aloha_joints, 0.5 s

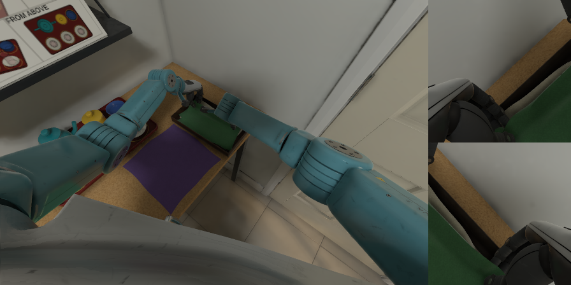R joints 62 -15 -82 39 19 -67 84, 565 52 31, 0 0 -100, 96 -28 0, 12, tips 15 33 125, 21 60 125, 4 60 125. L joints 43 16 -19 54 38 -49 -22, 634 237 30, 7 -3 -100, -92 37 -7, 11, tips 15 -34 125, 21 -60 126, 4 -60 125. Torso joints 366. Base. Head 15 58. Camera 115 18 608, 51 14 -85, 26 -97 0
[0.752, 0.271, -0.340, 0.938, 0.662, -0.853, -0.379, 0.11, 0.015, -0.034, 0.125, 0.021, -0.060, 0.126, 0.004, -0.060, 0.125, 1.074, -0.254, -1.430, 0.672, 0.325, -1.171, 1.473, 0.12, 0.015, 0.033, 0.125, 0.021, 0.060, 0.125, 0.004, 0.060, 0.125, 0.366, 0.000, 0.000, 0.000, 0.263, 1.013]

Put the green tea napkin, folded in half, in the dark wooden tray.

[0.755, 0.273, -0.340, 0.950, 0.659, -0.865, -0.371, 0.22, 0.015, -0.029, 0.125, 0.021, -0.065, 0.126, 0.004, -0.065, 0.125, 1.080, -0.233, -1.425, 0.726, 0.327, -1.207, 1.476, 0.21, 0.015, 0.029, 0.124, 0.021, 0.064, 0.125, 0.004, 0.065, 0.125, 0.366, 0.000, 0.000, 0.000, 0.264, 1.013]
